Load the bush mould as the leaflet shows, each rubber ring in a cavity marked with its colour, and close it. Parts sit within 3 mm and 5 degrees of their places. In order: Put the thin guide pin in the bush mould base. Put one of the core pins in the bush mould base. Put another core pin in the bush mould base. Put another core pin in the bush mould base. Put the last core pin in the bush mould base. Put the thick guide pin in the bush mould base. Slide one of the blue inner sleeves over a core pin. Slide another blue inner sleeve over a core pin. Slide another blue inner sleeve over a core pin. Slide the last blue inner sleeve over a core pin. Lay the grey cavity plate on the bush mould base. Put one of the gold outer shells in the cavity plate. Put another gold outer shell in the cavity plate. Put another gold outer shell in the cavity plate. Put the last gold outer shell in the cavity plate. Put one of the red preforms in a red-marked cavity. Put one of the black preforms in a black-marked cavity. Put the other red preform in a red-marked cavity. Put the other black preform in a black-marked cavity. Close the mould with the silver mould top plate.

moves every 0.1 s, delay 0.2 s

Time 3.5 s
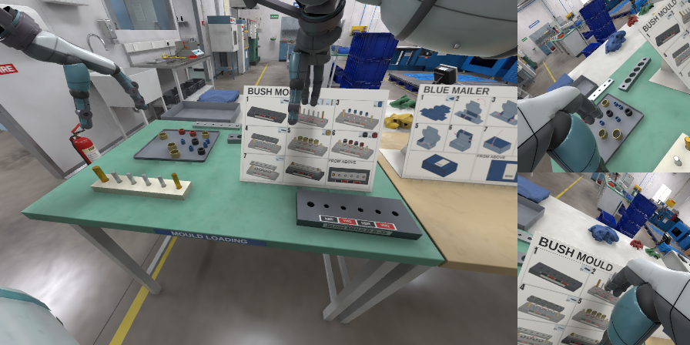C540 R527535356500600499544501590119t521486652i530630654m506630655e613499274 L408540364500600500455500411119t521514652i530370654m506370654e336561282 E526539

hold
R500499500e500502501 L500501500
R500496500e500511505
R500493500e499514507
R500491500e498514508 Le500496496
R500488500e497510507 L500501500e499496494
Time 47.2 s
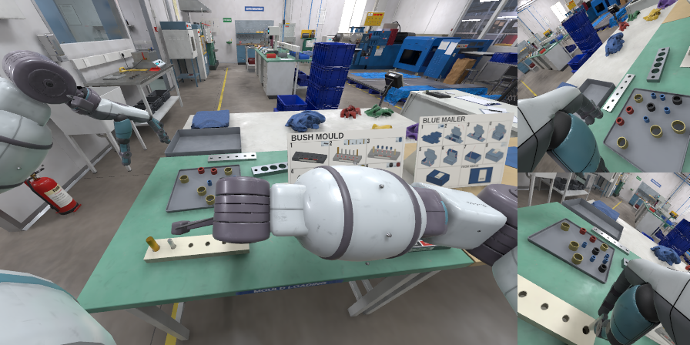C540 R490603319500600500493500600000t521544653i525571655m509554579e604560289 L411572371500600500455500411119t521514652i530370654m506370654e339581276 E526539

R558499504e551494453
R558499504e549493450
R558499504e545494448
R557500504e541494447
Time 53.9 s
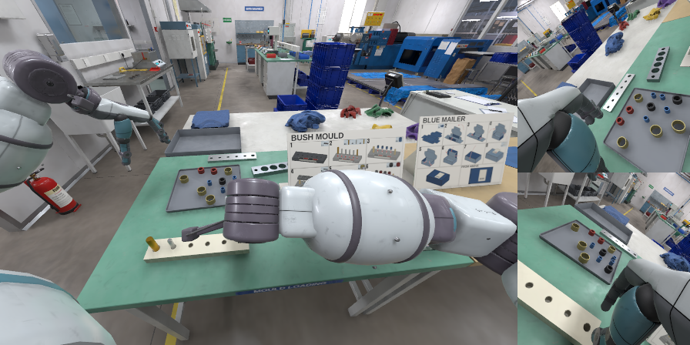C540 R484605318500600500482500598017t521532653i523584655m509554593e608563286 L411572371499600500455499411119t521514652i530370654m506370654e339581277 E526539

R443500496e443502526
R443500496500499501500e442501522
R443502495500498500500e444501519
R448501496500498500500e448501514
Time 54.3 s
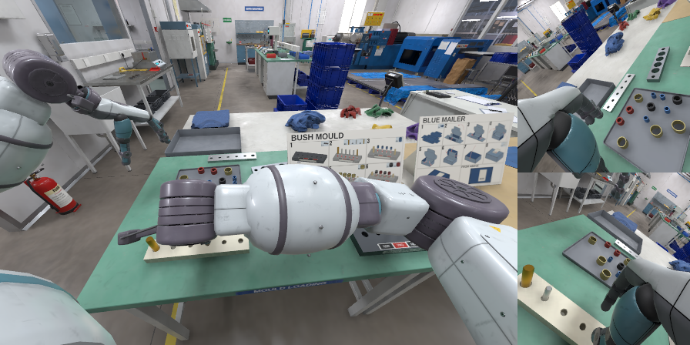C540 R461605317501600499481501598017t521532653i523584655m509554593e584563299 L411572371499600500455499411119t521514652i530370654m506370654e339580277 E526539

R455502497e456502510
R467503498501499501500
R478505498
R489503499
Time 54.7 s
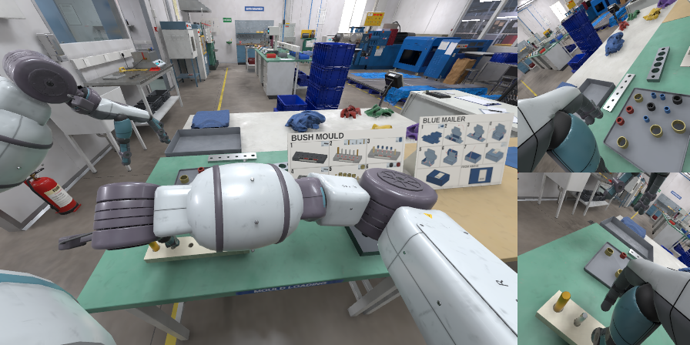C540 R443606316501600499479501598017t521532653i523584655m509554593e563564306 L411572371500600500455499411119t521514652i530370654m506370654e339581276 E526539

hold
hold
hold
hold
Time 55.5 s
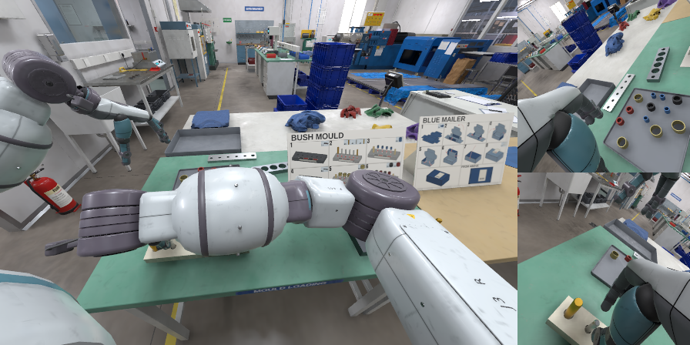C540 R437609315500600500478500598016t521533653i523583655m509554593e557565306 L411572371500600500455500411119t521514652i530370654m506370654e339581276 E526539

R500511500t500504500i500495500
Ri500495500
Rt500504500i501495500
Rt500504500i501494500
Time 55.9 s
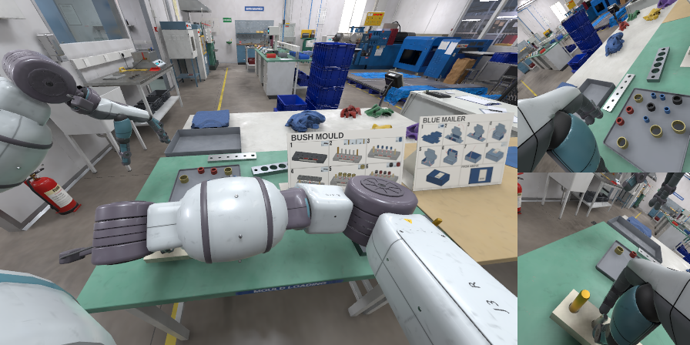C540 R437615315500600499477501597007t522538653i524576655m509554593e558568306 L411572371500600500455500411119t521514652i530370654m506370654e339581276 E526539

Rt500504500i501495500
Rt499504500i500494500
R500496500t500502499i500497499
R500491500t501507498i501493497m500500497
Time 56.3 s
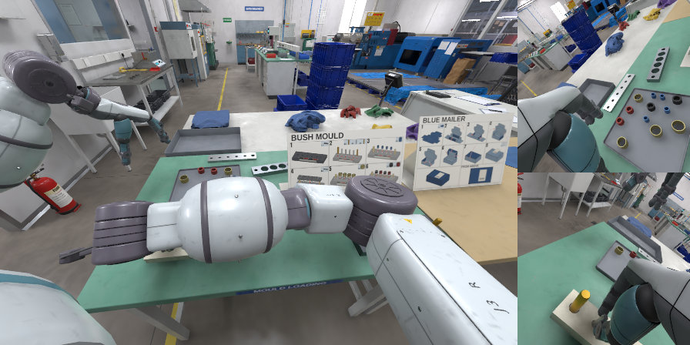C540 R437615315500600499477501597001t522541653i524571655m509554593e558568306 L411572371500600500455500411119t521514652i530370654m506370654e339581276 E526539

R500486500t502511496i502489495m500499496
R502482500t502512497i502489496
R512483501t501512497m500500496
R525486502500501500500t501511497i502489496m500500496e524492498
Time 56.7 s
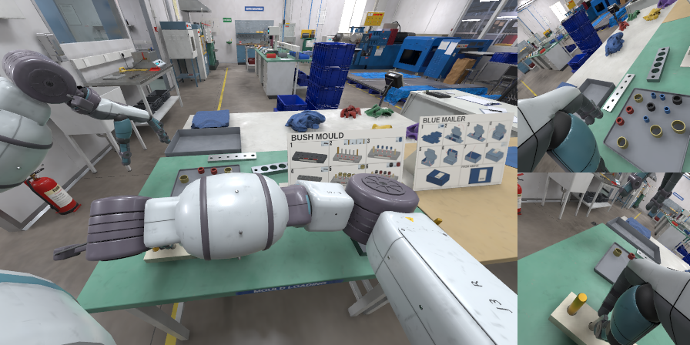C540 R437611315500600499477501597000t521543653i524570655m509554590e558567306 L411572371500600500455500411119t521514652i530370654m506370654e339581276 E526539

R541490504500502500500i502488496m500500496e540493494
R550492504m500500496e550495489
R556494504500502500500e556496485
R557495504m500500496e558496481
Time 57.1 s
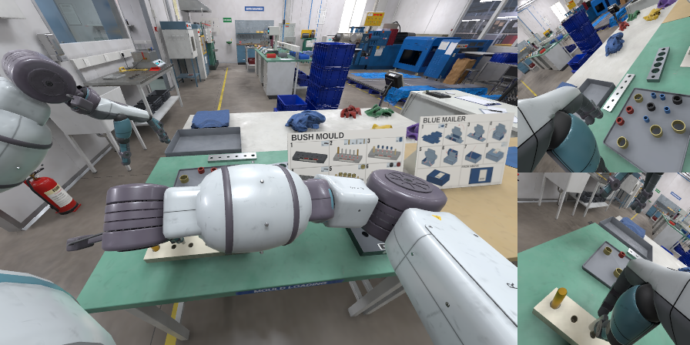C540 R449605316500600500479500598000t521543653i525570655m509554585e566564305 L411572371500600500455500411119t521514652i530370654m506370654e339581276 E526539

R558497504500502500500e558497477
R558497505t502511497m500501497e558496473
R558497504499502499500e555496471
R558497504e555495467
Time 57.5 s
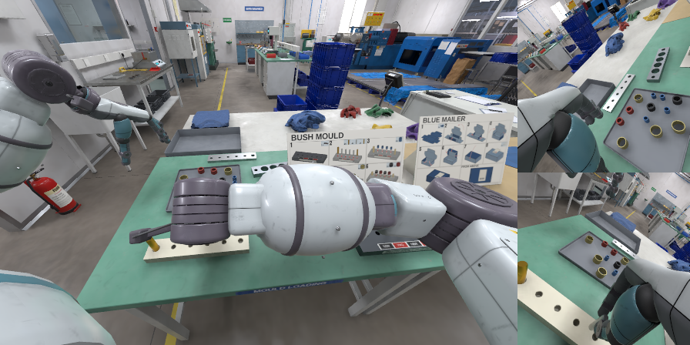C540 R469604317499600500480500598000t521543653i525570655m509554581e590563297 L411572371500600500455500411119t521514652i530370654m506370654e339581276 E526539

R558498504500502500500e554495463
R558499505500502500500e553494460
R558499505e550494457
R558498505500502499500e546494455
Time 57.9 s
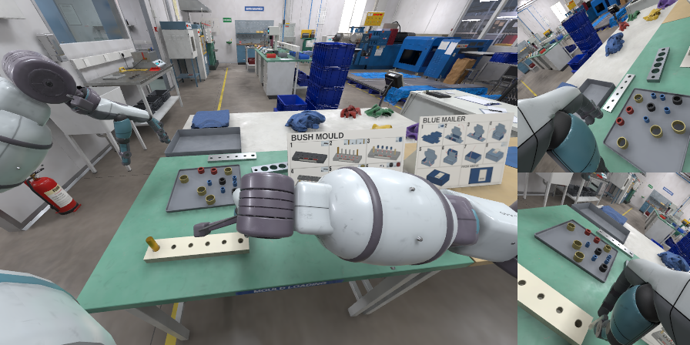C540 R495603319499600500483500599000t521543653i525570655m509555580e612561283 L411572371500600500455500411119t521514652i530370654m506370654e339581276 E526539

R558499504e545494451
R557500504499502500500e543494449
R558500504499502500500e539493448
R558500504500502500500e535493447
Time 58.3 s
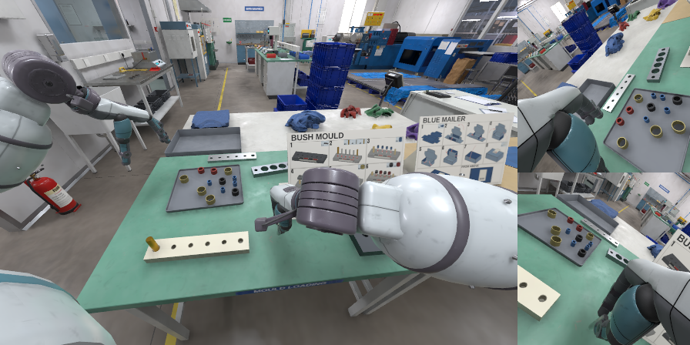C540 R518602320500600500485500599000t521543653i525570655m509555580e632559265 L411572371500600500455500411119t521514652i530370654m506370654e339581276 E526539

R558501505500502500500e531493447
R558501504500502500500e527493447
R558501504e522494449
R558501504500502499500e521492450
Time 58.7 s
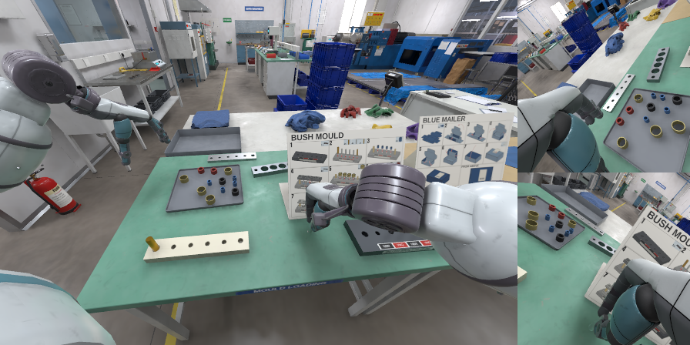C540 R541603322499600499488501599000t521543653i525570655m509555580e646557243 L411572371500600500455500411119t521514652i530370654m506370654e339581276 E526539

R558502505e517492453
R558502504500502500500e514493454
R558503504500502500500e511494457
R557504504500502500500e509495461
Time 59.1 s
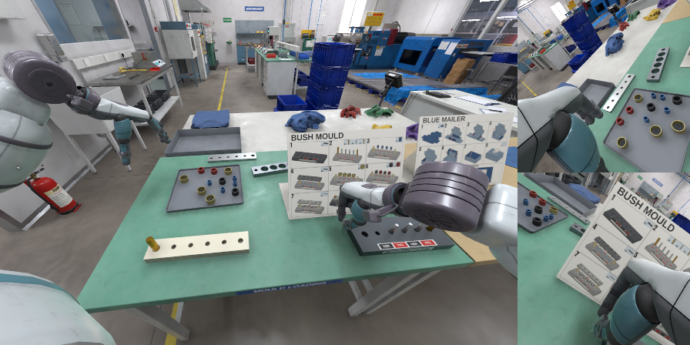C540 R565603323500600499490501599000t521543653i525570655m509555579e654554223 L411572371500600500455500411119t521514652i530370654m506370654e339581276 E526539

R552506503e506496467
R545507503500502500500e504497474
R533507503
R521508502
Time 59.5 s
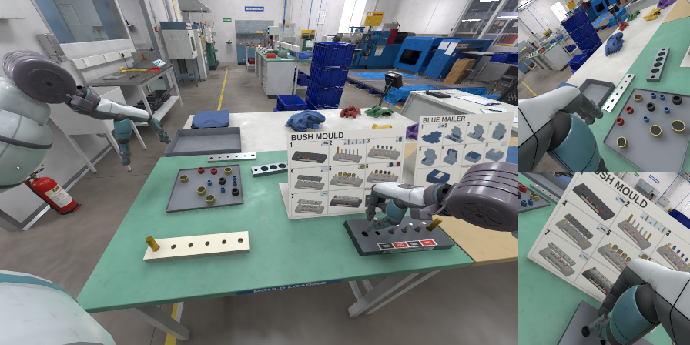C540 R587605324499600499492501600000t521543653i525570655m509555579e657552207 L411572371500600500455500411119t521514652i530370654m506370654e339581276 E526539

R511505501
R504502500
hold
hold
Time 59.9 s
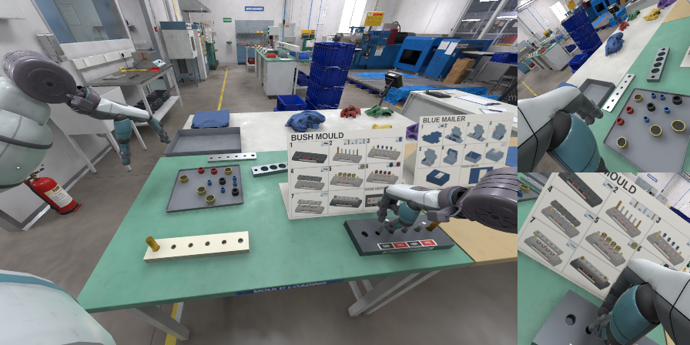C540 R595608325499600499493501600000t521543653i525570655m509555579e658551201 L411572371500600500455500411119t521514652i530370654m506370654e339581276 E526539

R500502499501500499500
R500504499502500499500
R500506499502500500500
R500507499
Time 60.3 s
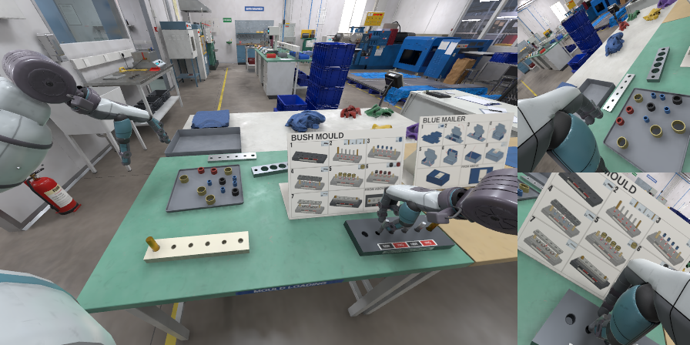C540 R595608325500600500493500600000t521543653i525570655m509555579e658552201 L411572371500600500455500411119t521514652i530370654m506370654e339581276 E526539

R500508500
R500509500
R500509500t503511497i501489497m500501499
R500507500
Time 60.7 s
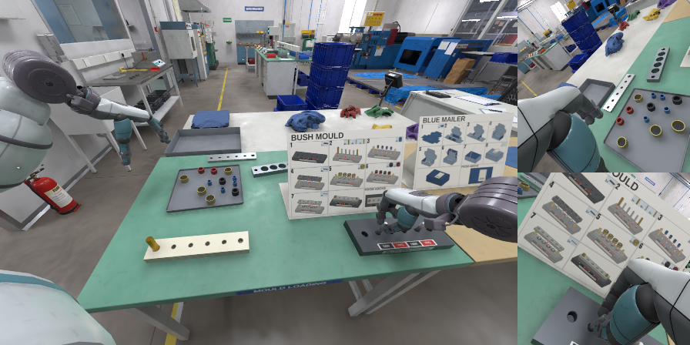C540 R595611325499600501493499600000t521543653i525570655m509555579e658553200 L411572371500600500455500411119t521514652i530370654m506370654e339581277 E526539

R500504500
hold
hold
hold
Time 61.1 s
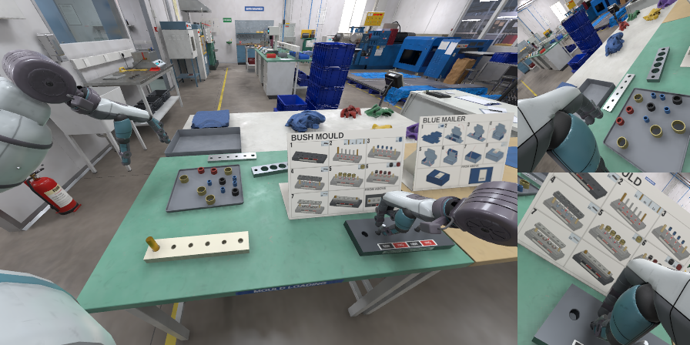C540 R595614325499600501493499600000t522543653i524570655m509556579e658554200 L411572371500600500455500411119t521514652i530370654m506370654e339581276 E526539

R500500500t501506498i501494498
R500501500t500501500i500499500
Rt500499500i500501500
R500500500
R500497500t500499500i500501500
R498494500i500501500
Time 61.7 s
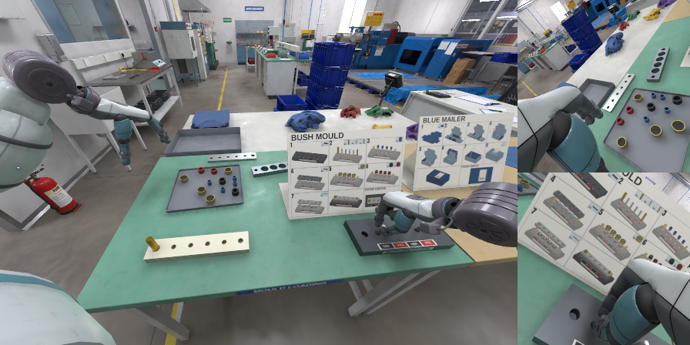C540 R595614325499600501493499600002t522541653i524571656m509556579e658554200 L411572371500600500455500411119t521514652i530370654m506370654e339581276 E526539

R487491499500498500500t500495500i499505500m500500501
R473491498500497500500t500492500i499510499m500501504
R459491497500495500500t500490500i499512499m500498508e497499522
R450493497500494500500t500490500i499512500m500496507e496500528
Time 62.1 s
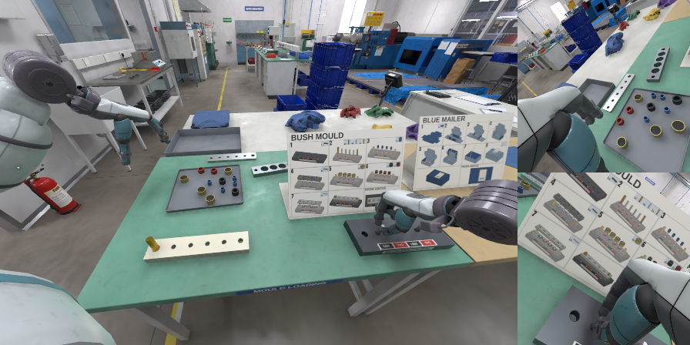C540 R593612325499600501492499600004t522540653i524572656m509556579e658554200 L411572371500600500455500411119t521514652i530370654m506370654e339581276 E526539

R444493496500494500500t500494500m500499508e494503534
R442495496500494500500t500498500i499504500m500502505e492506537
R442495496500493500500m500500503e490506540
R442495496499493500500t500501500m499500503e488506543
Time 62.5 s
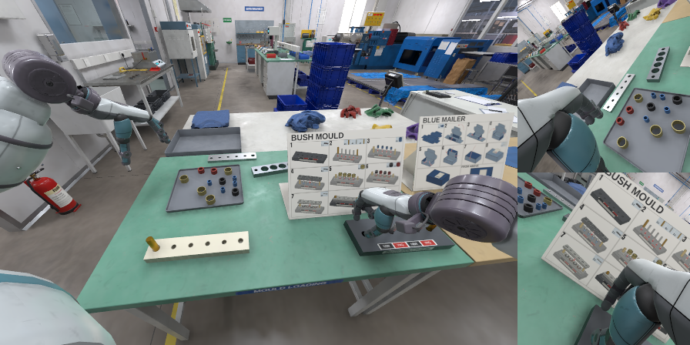C540 R574609323499600502485498599021t521528653i523586655m509553587e657554211 L411572371500600500455499411119t521514652i530370654m506370654e339581277 E526539

R442496496499493500500e485506546
R442495497500493500500e483506546
R442496496500493501500m500500501e479506547
R442496495500493501500e476506548
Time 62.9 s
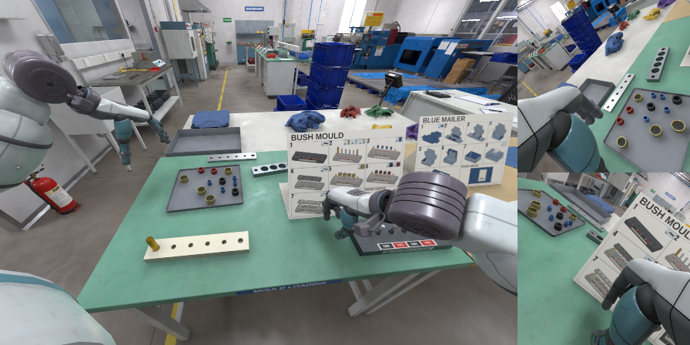C540 R551607322500600501476499597022t522529653i522588655m508554592e652557228 L411572371500600500455499411119t521514652i530370654m506370654e339581277 E526539

R442497495500493500500e473506550
R442497496500494500500e469505551
R442497496500494500500e466505550
R442496496500493500500e464504548
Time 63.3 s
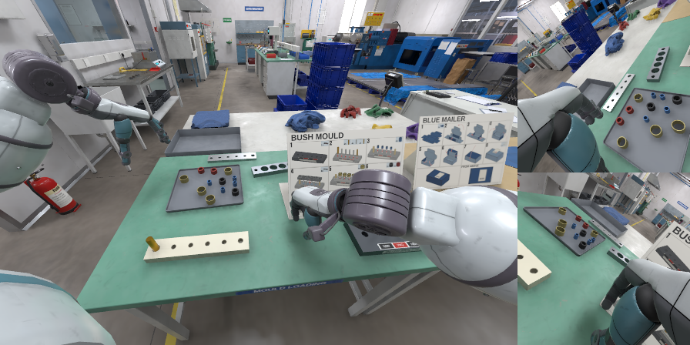C540 R528605320500600501467499594022t522529653i522588655m508554593e643559248 L411572371499600500455499411119t521514652i530370654m506370654e339581277 E526539

R441497495500493501500e462504546
R442497496500493501500
R442497496500493500500i500499500
R442497496500493500500e454501541
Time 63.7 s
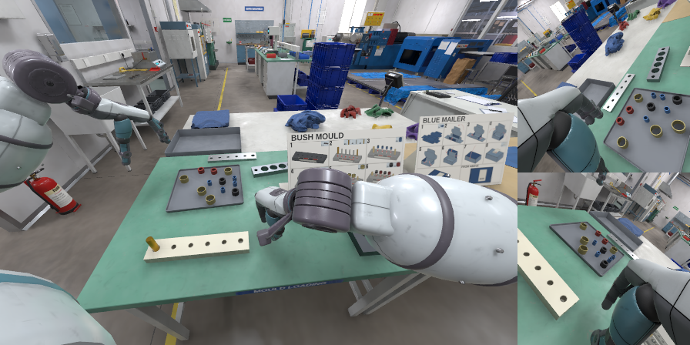C540 R504604319500600501458499591022t522529653i522588655m508554593e629561268 L411572371499600500455499411119t521514652i530370654m506370654e339581277 E526539

R441497495500494500500e451500539
R442497496500494500500e450499536
R442498495500493500500e449501532
R442499496500493501500e449502528
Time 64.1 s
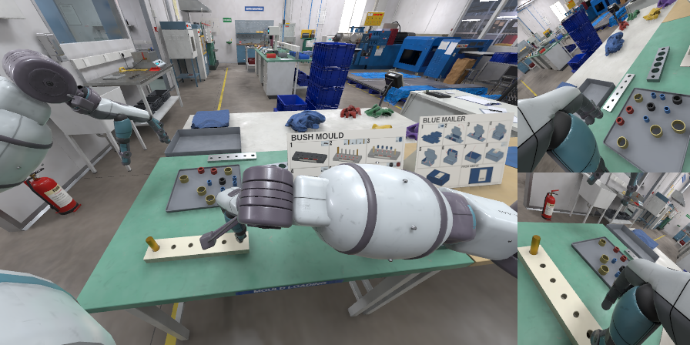C540 R481603317500600500450500587022t522529653i522587655m508554593e610561285 L411572371499600500455499411119t521514652i530370654m506370654e339581276 E526539

R442498496500493501500e448500526
R443499496500493501500
R442499495500493500500
R443500495500494500500
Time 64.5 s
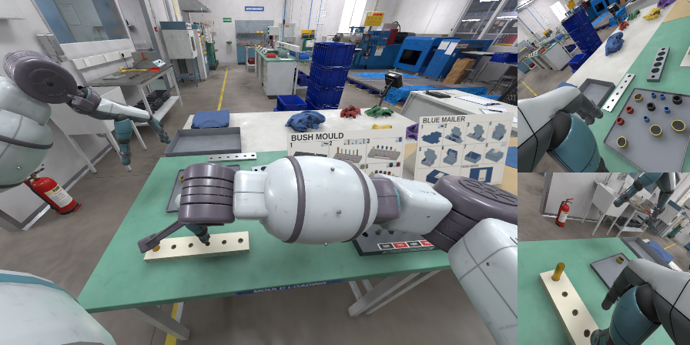C540 R457602316500600500442500581022t522529653i522587655m508554593e588561298 L411572371499600500455499411119t521514652i530370654m506370654e339581277 E526539

R448500495500494501500e452498513
R455501496500495501500
R467502498501496501500
R477504498
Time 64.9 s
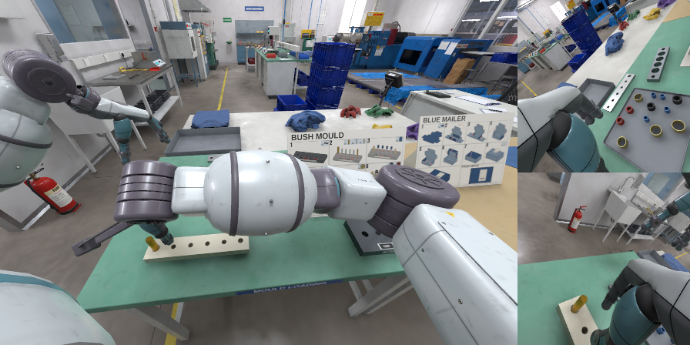C540 R435602314501600499435501576021t522529653i522587655m508554593e567561305 L411572371500600500455499411119t521514652i530370654m506370654e339580277 E526539

R489503499500499501500
hold
hold
hold
